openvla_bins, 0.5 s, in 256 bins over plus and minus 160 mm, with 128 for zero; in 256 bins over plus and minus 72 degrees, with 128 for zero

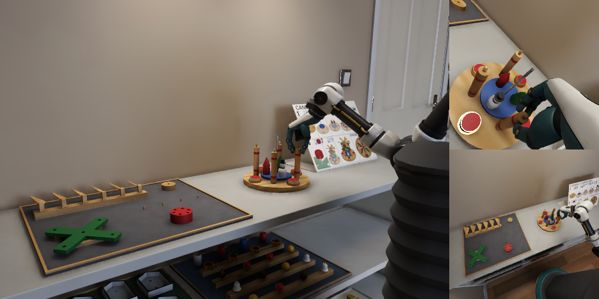R 260 1 1278, 1 98 18, -75 -11 65, 18, tips 15 30 124, 24 64 125, 6 63 125, -10 40 59, -22 39 53. Base. Camera 1205, 0 -98 -20

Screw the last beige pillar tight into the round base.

128 128 128 128 34 112 0 128 131 128 128 122 128 129 125 129 128 129 133 127 128 132 128 128 128
